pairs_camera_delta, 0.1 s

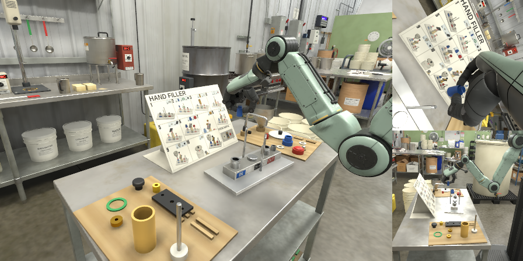R 162 -70 814, 15 78 61, -85 -22 48, 8, tips 22 37 129, 24 72 130, 8 54 76, -14 51 67. Base. Camera 437, 3 -93 -36

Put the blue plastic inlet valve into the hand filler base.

position x=-13 y=+37 z=-30 rotation rx=-0.5 ry=+3.2 rz=+1.5 grip=-8 thumb thumb_x=+0 thumb_y=+5 thumb_z=-2 index index_x=+1 index_y=-6 index_z=-2 middle middle_x=+0 middle_y=-1 middle_z=+1 ring ring_x=+0 ring_y=+0 ring_z=+0 | base forward=+0 left=+0 turn_left=+0.0
